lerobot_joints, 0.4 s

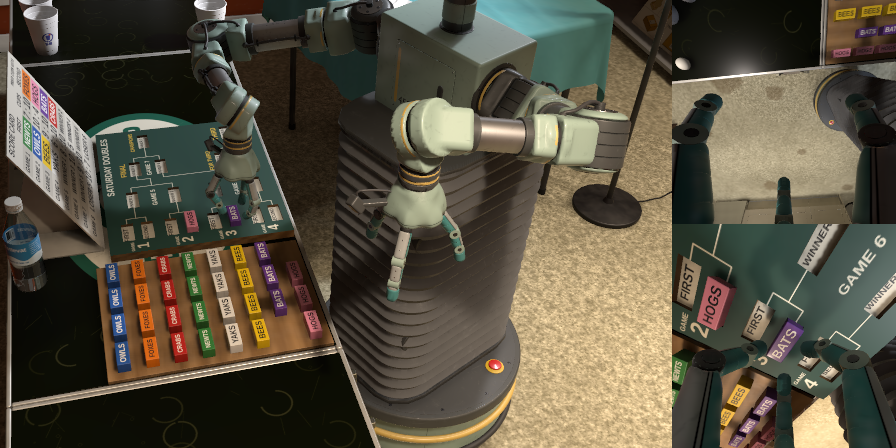R joints 74 47 -84 121 -139 107 63, 423 -202 756, 5 2 -100, -91 41 -4, 44, tips 0 -31 146, 26 15 146, -25 15 146. L joints 131 50 -116 84 -108 123 -102, 496 364 1044, 0 0 -100, 0 -100 0, 142, tips 0 82 147, 71 -41 147, -71 -41 147. Torso joints 245. Base. Camera 1267 1038 1928, -52 -57 -63, -76 65 5
{"right_j1.pos": 73.7, "right_j2.pos": 47.4, "right_j3.pos": -83.8, "right_j4.pos": 121.2, "right_j5.pos": -139.2, "right_j6.pos": 107.4, "right_j7.pos": 63.2, "right_grip.pos": 31, "right_thumb_x.pos": 0.0, "right_thumb_y.pos": -30.5, "right_thumb_z.pos": 146.4, "right_index_x.pos": 25.6, "right_index_y.pos": 14.9, "right_index_z.pos": 146.0, "right_middle_x.pos": -25.4, "right_middle_y.pos": 14.9, "right_middle_z.pos": 146.2, "left_j1.pos": 130.7, "left_j2.pos": 50.0, "left_j3.pos": -116.1, "left_j4.pos": 84.5, "left_j5.pos": -108.2, "left_j6.pos": 122.6, "left_j7.pos": -101.9, "left_grip.pos": 100, "left_thumb_x.pos": 0.0, "left_thumb_y.pos": 82.0, "left_thumb_z.pos": 146.6, "left_index_x.pos": 71.1, "left_index_y.pos": -41.0, "left_index_z.pos": 146.5, "left_middle_x.pos": -71.1, "left_middle_y.pos": -41.1, "left_middle_z.pos": 146.5, "t1.pos": 244.8, "forward.pos": 0.0, "left.pos": 0.0, "turn_left.pos": 0.0}

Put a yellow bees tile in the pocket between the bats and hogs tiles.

{"right_j1.pos": 77.4, "right_j2.pos": 31.1, "right_j3.pos": -84.9, "right_j4.pos": 106.1, "right_j5.pos": -138.2, "right_j6.pos": 110.8, "right_j7.pos": 62.7, "right_grip.pos": 31, "right_thumb_x.pos": 0.0, "right_thumb_y.pos": -30.6, "right_thumb_z.pos": 146.1, "right_index_x.pos": 25.9, "right_index_y.pos": 15.0, "right_index_z.pos": 146.1, "right_middle_x.pos": -25.0, "right_middle_y.pos": 15.3, "right_middle_z.pos": 146.1, "left_j1.pos": 130.7, "left_j2.pos": 50.0, "left_j3.pos": -116.0, "left_j4.pos": 84.6, "left_j5.pos": -108.2, "left_j6.pos": 122.6, "left_j7.pos": -101.8, "left_grip.pos": 100, "left_thumb_x.pos": 0.0, "left_thumb_y.pos": 82.0, "left_thumb_z.pos": 146.6, "left_index_x.pos": 71.1, "left_index_y.pos": -41.0, "left_index_z.pos": 146.5, "left_middle_x.pos": -71.1, "left_middle_y.pos": -41.1, "left_middle_z.pos": 146.5, "t1.pos": 244.8, "forward.pos": 0.0, "left.pos": 0.1, "turn_left.pos": 0.0}
